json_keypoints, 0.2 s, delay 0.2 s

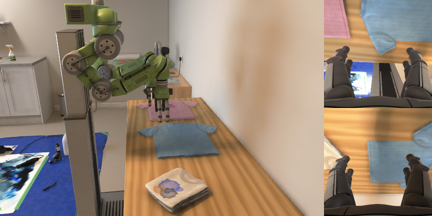R 328 -210 221, 0 0 -100, 0 100 0, 126, tips 18 -74 147, 18 74 147, -18 74 147, -18 -74 147. L 306 88 200, 0 0 -100, 0 -100 0, 126, tips 18 74 147, 18 -74 147, -18 -74 147, -18 74 147. Base. Camera 165 -1408 688, 13 93 -34, 99 -14 -1
{"right": {"points": [328.6, -210.2, 340.9, 328.3, -283.0, 220.7, 328.3, -136.9, 221.0], "thumb": [18.4, -73.8, 146.7], "index": [18.4, 73.6, 146.7], "middle": [-18.4, 73.6, 146.7], "ring": [-18.4, -73.6, 146.7]}, "left": {"points": [306.2, 88.0, 320.3, 305.8, 15.2, 200.2, 305.8, 161.3, 200.4], "thumb": [18.4, 74.0, 146.6], "index": [18.4, -74.1, 146.5], "middle": [-18.4, -74.1, 146.5], "ring": [-18.4, 74.1, 146.5]}, "base": [0.0, 0.0, 0.000]}

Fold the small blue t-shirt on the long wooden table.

{"right": {"points": [328.2, -209.3, 341.0, 328.1, -282.3, 221.0, 328.1, -136.2, 221.1]}, "left": {"points": [305.8, 88.9, 320.2, 305.7, 15.8, 200.2, 305.7, 161.9, 200.2]}, "base": [58.4, -48.9, -0.014]}
